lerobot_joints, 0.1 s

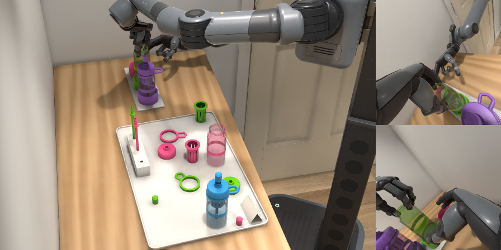R joints 17 26 -38 84 44 -5 68, 650 -39 99, 26 93 -26, 96 -27 0, 76, tips 17 0 124, 28 92 125, 6 93 125, -13 40 67. L joints 77 37 -76 63 117 -56 -56, 669 42 167, 2 0 -100, -9 100 0, 39, tips 17 -15 124, 26 -71 125, 6 -70 124, -14 -42 57. Torso joints 771. Camera -85 1511 1183, 28 -72 -64, -93 -37 0
{"right_j1.pos": 17.3, "right_j2.pos": 26.3, "right_j3.pos": -38.1, "right_j4.pos": 84.3, "right_j5.pos": 44.0, "right_j6.pos": -4.6, "right_j7.pos": 68.3, "right_grip.pos": 79, "right_thumb_x.pos": 16.6, "right_thumb_y.pos": 0.2, "right_thumb_z.pos": 123.8, "right_index_x.pos": 27.7, "right_index_y.pos": 92.5, "right_index_z.pos": 124.8, "right_middle_x.pos": 5.6, "right_middle_y.pos": 92.7, "right_middle_z.pos": 125.0, "right_ring_x.pos": -13.1, "right_ring_y.pos": 40.3, "right_ring_z.pos": 66.5, "left_j1.pos": 76.7, "left_j2.pos": 36.8, "left_j3.pos": -75.9, "left_j4.pos": 63.0, "left_j5.pos": 117.2, "left_j6.pos": -55.8, "left_j7.pos": -55.5, "left_grip.pos": 41, "left_thumb_x.pos": 16.6, "left_thumb_y.pos": -14.8, "left_thumb_z.pos": 123.6, "left_index_x.pos": 25.7, "left_index_y.pos": -71.2, "left_index_z.pos": 124.7, "left_middle_x.pos": 5.6, "left_middle_y.pos": -70.1, "left_middle_z.pos": 124.5, "left_ring_x.pos": -13.5, "left_ring_y.pos": -42.3, "left_ring_z.pos": 56.7, "t1.pos": 771.0}

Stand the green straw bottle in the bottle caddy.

{"right_j1.pos": 17.3, "right_j2.pos": 26.3, "right_j3.pos": -38.1, "right_j4.pos": 84.3, "right_j5.pos": 44.0, "right_j6.pos": -4.6, "right_j7.pos": 68.3, "right_grip.pos": 79, "right_thumb_x.pos": 16.7, "right_thumb_y.pos": 0.1, "right_thumb_z.pos": 123.8, "right_index_x.pos": 27.3, "right_index_y.pos": 92.7, "right_index_z.pos": 124.8, "right_middle_x.pos": 5.6, "right_middle_y.pos": 92.9, "right_middle_z.pos": 125.0, "right_ring_x.pos": -13.2, "right_ring_y.pos": 40.4, "right_ring_z.pos": 66.3, "left_j1.pos": 76.3, "left_j2.pos": 36.3, "left_j3.pos": -75.9, "left_j4.pos": 62.4, "left_j5.pos": 117.0, "left_j6.pos": -55.6, "left_j7.pos": -55.9, "left_grip.pos": 26, "left_thumb_x.pos": 17.6, "left_thumb_y.pos": -28.5, "left_thumb_z.pos": 122.0, "left_index_x.pos": 24.8, "left_index_y.pos": -63.7, "left_index_z.pos": 122.9, "left_middle_x.pos": 5.6, "left_middle_y.pos": -64.2, "left_middle_z.pos": 122.9, "left_ring_x.pos": -13.3, "left_ring_y.pos": -41.6, "left_ring_z.pos": 57.5, "t1.pos": 771.0}
